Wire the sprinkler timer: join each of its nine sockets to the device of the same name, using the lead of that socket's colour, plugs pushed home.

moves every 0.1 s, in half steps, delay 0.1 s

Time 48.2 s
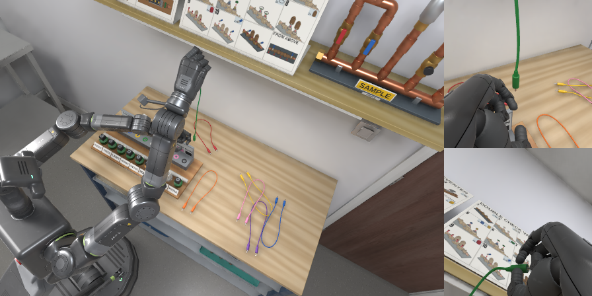C555 R496621412542517589507401515001t517534607i518557608m506545563r490543556l478542551e454703331 L482742414550577459435502424013t517473606i517433608m506457574r490460566l479461559e364724422

L521480512488500502500
L522482503490500501500
L519488494
R496496499 L513494489
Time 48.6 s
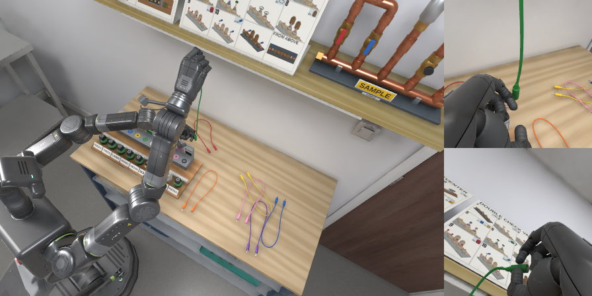C555 R496621411543517589507401515001t517534607i518557608m506545563r490543556l478542551e454703331 L487739416548574453434496425013t517473606i517433608m506457574r490460566l479461559e371725416

L508496491
L503498495
hold
hold
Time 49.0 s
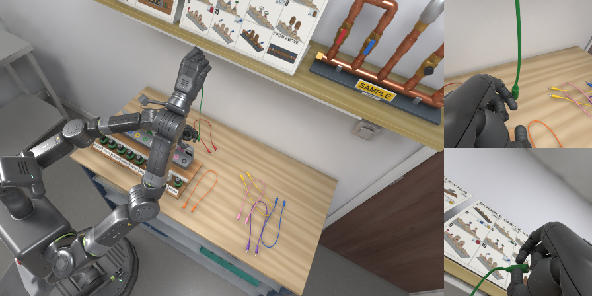C555 R496621411543517589507401515001t517534607i518557608m506545563r490543556l478542551e454703331 L490738414548574453434495425013t517473606i517433608m506457574r490460566l479461559e374725412

hold
hold
hold
R493498498 L493496498
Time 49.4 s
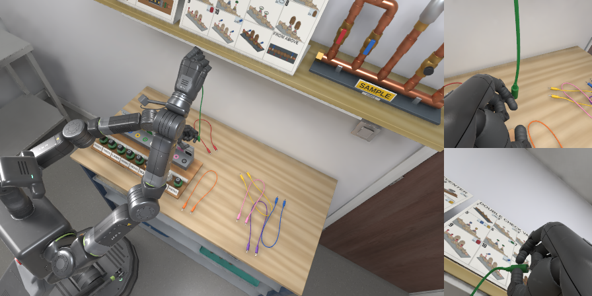C555 R496621412542517589507401515001t517534607i518557608m506545563r490543556l478542551e454703331 L490739414549574453434495425013t517473606i517433608m506457574r490460566l479461559e374725411

hold
hold
hold
hold
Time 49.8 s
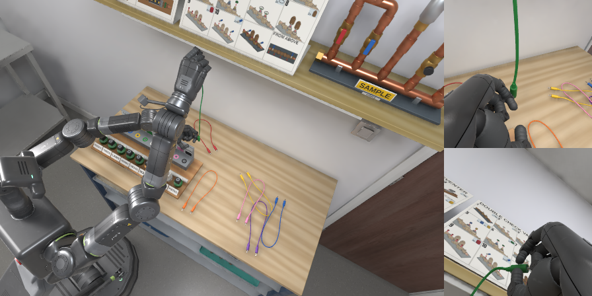C555 R496621411542517589507401515001t517534607i518557608m506545563r490543556l478542551e454703331 L489738414549574453434496425013t517473606i517433608m506457574r490460566l479461559e373725412

hold
hold
L487498500
L478498503
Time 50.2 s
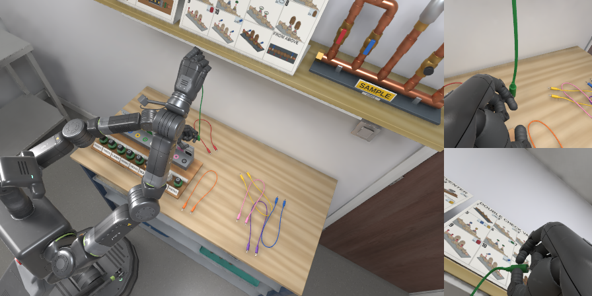C555 R496621411542517589507401515001t517534607i518557608m506545563r490543556l478542551e454703331 L489738414549574453434495425013t517473606i517433608m506457574r490460566l479461559e373725412

L463500510e466496538
L454500513498500501500e454496545
L448500515
L447502513
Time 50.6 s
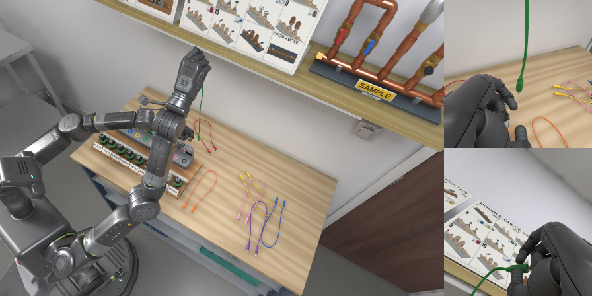C555 R496621411542517589507401515001t517534607i518557608m506545563r490543556l478542551e454703331 L484739416549574453435495424013t517473606i517433608m506457574r490460566l479461559e367724419

L459502509
L470500506
hold
L494498500
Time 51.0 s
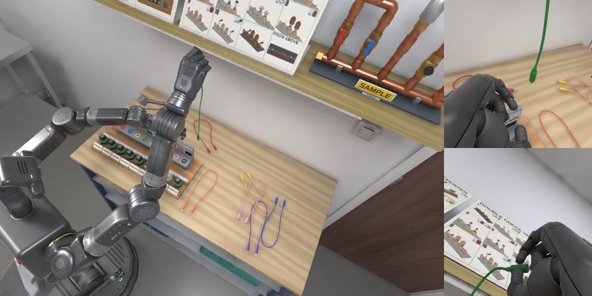C555 R496621411542517589507401515001t517534607i518557608m506545563r490543556l478542551e454703331 L475739418549574453435495424013t517473606i517433608m506457574r490460566l479461559e359724427

hold
hold
hold
hold
L513496506501500497500
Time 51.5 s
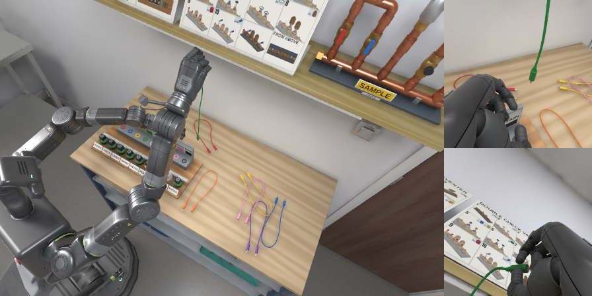C555 R496621411542517589507401515001t517534607i518557608m506545563r490543556l478542551e454703331 L475739418548574453435495425013t517473606i517433608m506457574r490460566l479461559e359724427

R497498499 L532494513503500495500
R499498498t502506497 L552492517504500492500
L560490522506500492500
R497496497 L555490520506500494500
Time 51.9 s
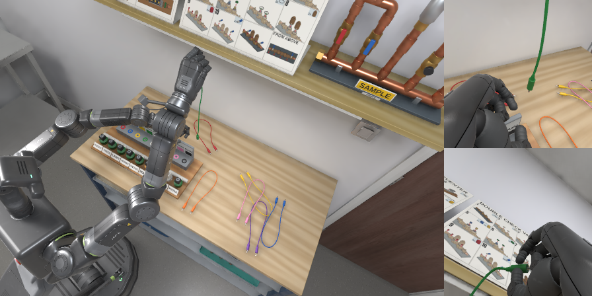C555 R496621411543517589507401515001t517534607i518557608m506545563r490543556l478542551e454703331 L482739421550573454434497425013t517473606i517433608m506457574r490460566l479461559e364725423

R497496497 L540492514504498494500
L520494508
hold
hold
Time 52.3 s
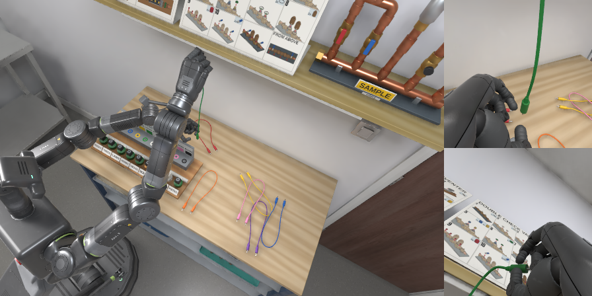C555 R497621411543517589507401515001t518534606i518557608m506545563r490543556l478542551e454703331 L491738424553573456434502424013t517473606i517433608m506457574r490460566l479461559e374726411

hold
hold
hold
R497498499 L503490503502500499500
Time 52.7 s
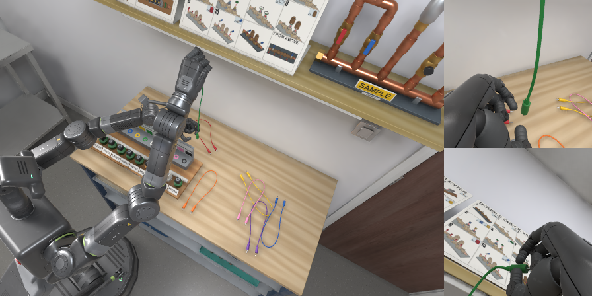C555 R496621411542517589507401515001t518534606i518557608m506545563r490543556l478542551e454703331 L491738424553572456435502424013t517473606i517433608m506457574r490460566l479461559e375726411

R497498499 L508486506
R499498496 L508490499501500497500
L503496495
hold
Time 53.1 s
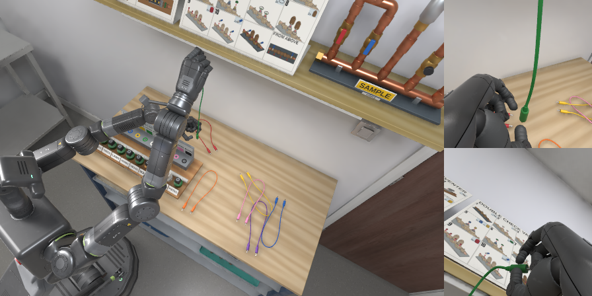C555 R497621411542517589507401515001t518534606i518557608m506545563r490543556l478542551e454703331 L493736425554573457435503424013t517473606i517433608m506457574r490460566l479461559e379725403

hold
hold
hold
hold
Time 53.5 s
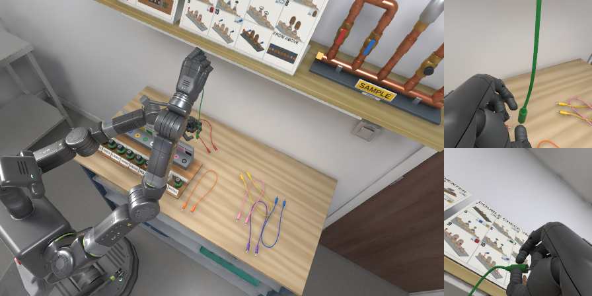C555 R497621411542517589507401515001t518534606i518557608m506545563r490543556l478542551e454703331 L494736425554572457435503424013t517473606i517433608m506457574r490460566l479461559e380725402

hold
hold
L495500497
hold
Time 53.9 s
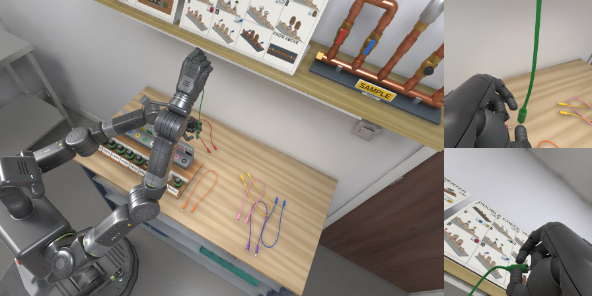C555 R497621411542517589507401515001t518534606i518557608m506545563r490543556l478542551e454703331 L494736425554572457435504424013t517473606i517433608m506457574r490460566l479461559e380725402

L494498496
hold
hold
hold
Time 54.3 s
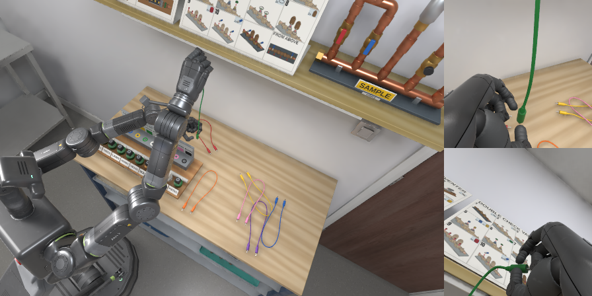C555 R497621411542517589507401515001t518534606i518557608m506545563r490543556l478542551e454703331 L494736425554572457435503424013t517473606i517433608m506457574r490460566l479461559e380725401

hold
L493498498501500502500
L492498501
hold
hold
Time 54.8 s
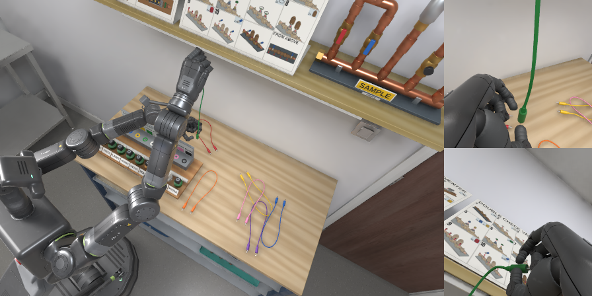C555 R497621411542517589507401515001t518534606i518557608m506545563r490543556l478542551e454703331 L494736425553573457435503424013t517473606i517433608m506457574r490460566l479461559e381724399

L493498498
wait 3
L493498498
L494498500502500499500
hold
hold
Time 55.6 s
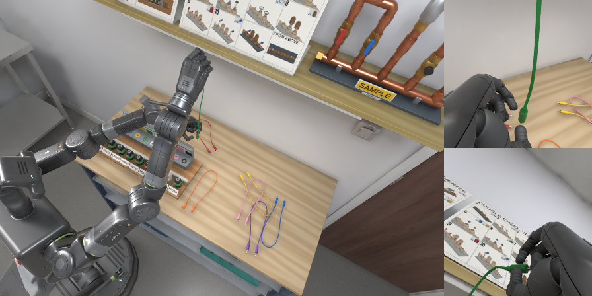C555 R497621411542517589507401515001t518534606i518557608m506545563r490543556l478542551e454703331 L494736425553573457435503424013t517473606i517433608m506457574r490460566l479461559e381724398

hold
hold
R489498504 L488498502e489508529
R482498508 L483498506e479508551
R477496514 L478498511e476502550
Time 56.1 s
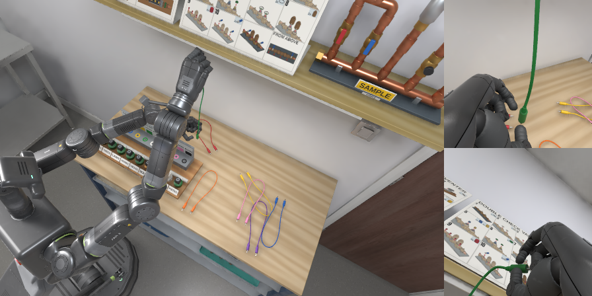C555 R497621411543517589507401515001t518534606i518557608m506545563r490543556l478542551e454703331 L493736425553573458435504424013t517473606i517433608m506457574r490460566l479461559e380724400

R477496512 L482496508e480498530
R478498509 L483498506
R480500509 L485498505
R478496511 L484496509
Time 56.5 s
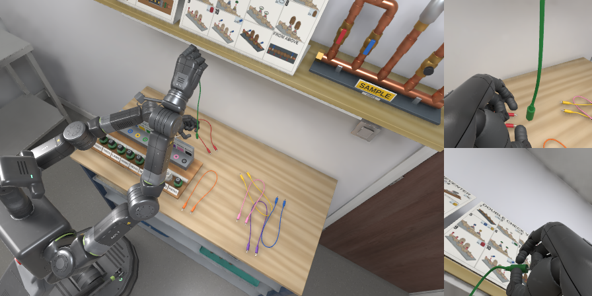C555 R493621414543517589507401515001t518534606i518557608m506545563r490543556l478542551e453703332 L491736428553573458435504424013t517473606i517433608m506457574r490460566l479461559e375725409

R477498514 L482496510
R477496512 L482496510
R480498509 L484496508
R487498504
